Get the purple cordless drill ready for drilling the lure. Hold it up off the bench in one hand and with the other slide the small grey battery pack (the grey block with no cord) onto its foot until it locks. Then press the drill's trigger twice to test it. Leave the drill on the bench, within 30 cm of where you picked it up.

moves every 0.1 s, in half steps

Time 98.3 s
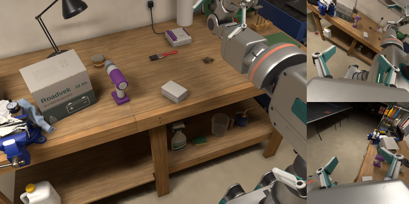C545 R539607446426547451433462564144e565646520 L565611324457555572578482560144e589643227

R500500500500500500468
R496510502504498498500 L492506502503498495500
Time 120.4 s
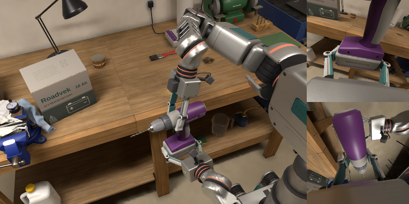C545 R506670396478595476543487411054e531629493 L509714402459530586590501543113e582711276

L501472498
hold
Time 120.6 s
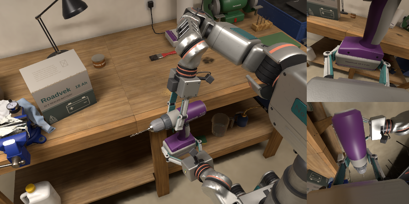C545 R506669396479595476543487411055e531628493 L509713401459530586590500543113e582711276

L502492501
L500508500
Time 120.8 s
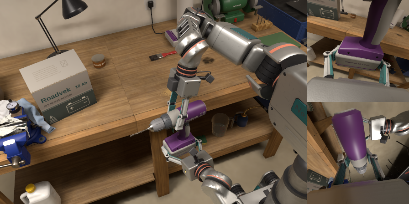C545 R506669396479595476543487411055e531628493 L509712402459530586590500543113e582711276

L500520500
L501526498
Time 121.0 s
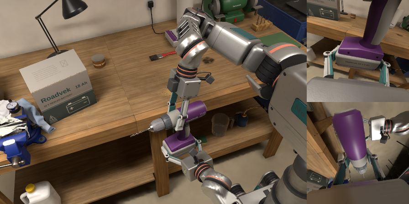C545 R506670396478595477543488410055e530628492 L509714402459530586590501543113e582711277

L504522498
hold
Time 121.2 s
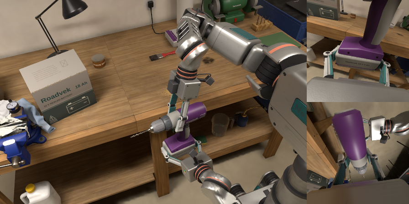C545 R506671396479595477543488410054e530629493 L509715402459529586590501543113e582712277

hold
hold
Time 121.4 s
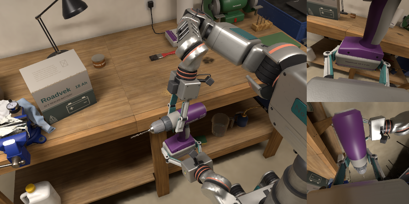C545 R506672396479595476543487411054e531629493 L509715402459529586590501543113e583712277

hold
L501506498501500503520
L501504498
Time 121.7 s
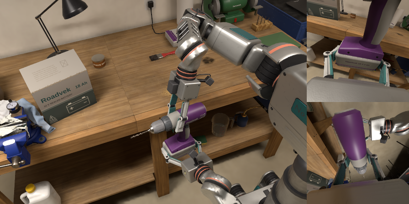C545 R506672396479595476543487411054e530629493 L509715402459529586590501543113e583712277

L503502499
L503496499
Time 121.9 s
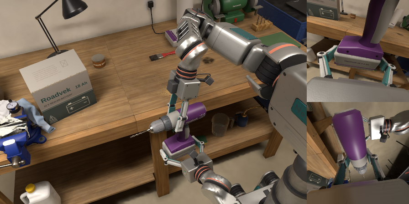C545 R506671396479595476543487411054e531629493 L509715402459529586590501543134e583712277

L504484498503498502500
L503468495511500504500
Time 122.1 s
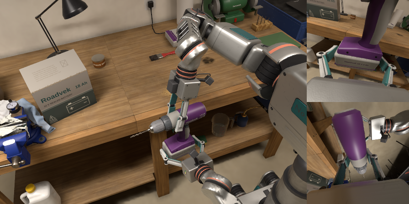C545 R506671396479595476543487411054e531629493 L509714402458528586590501543134e583712277

L507434492520500510500
L511398490528500512500
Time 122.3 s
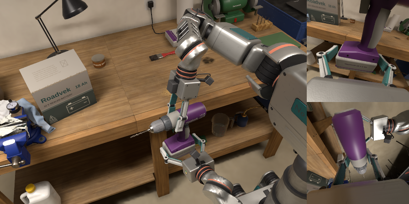C545 R506671396479595476543487411054e531629493 L509710401458523588590501543134e584713276

L519372492533500515500
L526366495535500516500
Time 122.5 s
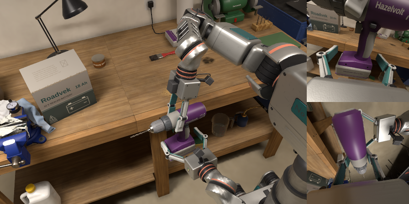C545 R506671396479595476543487411054e531629493 L511697400457511590590501543134e585714275

L525384497531502514500
L521408496525502513500
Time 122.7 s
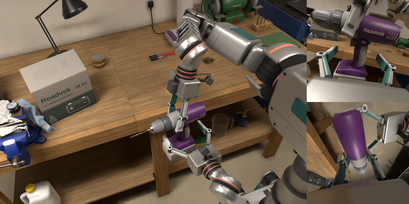C545 R506671396479595476543487411054e531629493 L513687400457501590590501543134e587715276

L513444498
L507474500508500502500
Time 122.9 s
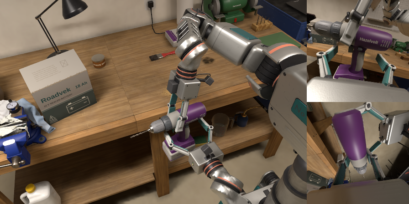C545 R506671396479595476543487411054e531629493 L514683400457497590590501543134e587715276

hold
hold
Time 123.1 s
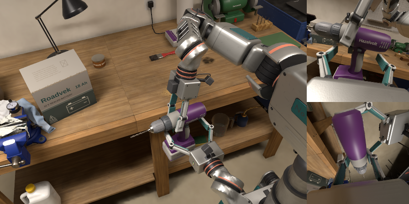C545 R506671396479595476543487411054e531629493 L514682400457496590590500543134e587716276

hold
L501500498500500500460
L503500499500500500460
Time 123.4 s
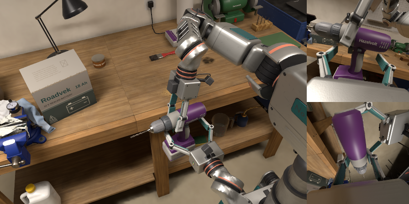C545 R506671396479595476543487411054e531629493 L514682400457495590590500543134e587716276

L503500499499500502460
L502500501499500502460
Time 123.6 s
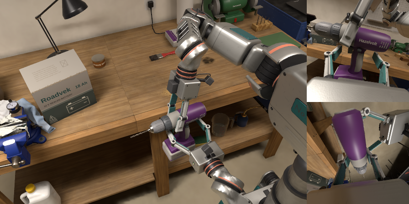C545 R506671396479595476543487411054e531629493 L514682400457496590590500543098e587716276

L500500500500500500460
L500500500500500500460
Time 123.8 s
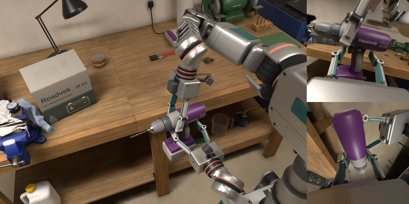C545 R506671396479595476543487411054e531629493 L514682400457496590590500543073e587716276

L500498500500500500465
L505498503
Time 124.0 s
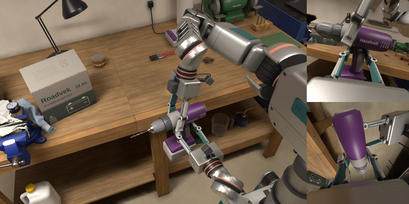C545 R506671396479595476543487410054e531629493 L514682399457496590590500543047e587716276

hold
hold
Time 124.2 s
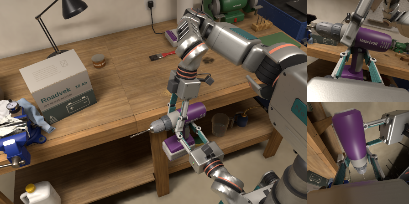C545 R506671396479595476543487411054e531629493 L514682399457496590590500543047e587716276

hold
hold
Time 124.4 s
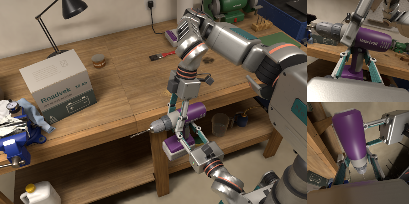C545 R506671396479595476543487411054e531629493 L514682399457496590590500543047e588716276

L503498502500502500519
hold
